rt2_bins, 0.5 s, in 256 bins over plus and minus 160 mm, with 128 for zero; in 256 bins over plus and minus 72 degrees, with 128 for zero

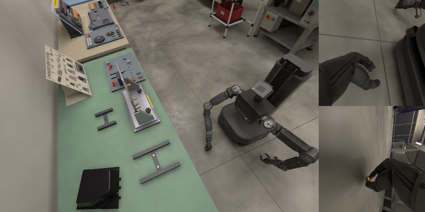R 513 82 25, 66 12 -74, -18 98 0, 1, tips 13 29 104, 14 48 105, 5 37 56, -8 33 50, -18 33 45. L 41 370 88, -38 -81 -45, -76 -1 66, 30, tips 12 -18 104, 20 -61 106, 5 -61 106, -8 -34 55, -18 -33 50. Base. Camera 1022 456 1701, -13 -56 -82, -92 36 -11

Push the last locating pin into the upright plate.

0 116 126 153 128 128 128 255 128 128 128 128 128 128 128 129 126 128 129 126 128 129 126 128 128 128 128 128 128 159 128 128 128 128 128 128 128 128 128 128 128 128 128 128 128 128 128 128
